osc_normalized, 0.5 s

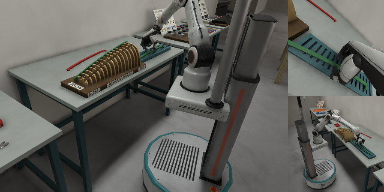R 515 -500 852, -14 2 -99, 97 -20 -14, 13, tips 24 42 154, 25 91 156, 9 62 105, -14 57 94, -30 55 85. Base. Camera 10 1063 1381, 27 -81 -51, -94 -35 6

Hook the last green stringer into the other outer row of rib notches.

[0.012, 0.003, -0.065, 0.005, -0.013, 0.000, 0.81, 0.000, 0.000, 0.000, 0.000, 0.000, 0.000, 0.000, 0.000, 0.000, 0.000, 0.000, 0.000, 0.000, 0.000, 0.000, 0.000, 0.000, 0.000]
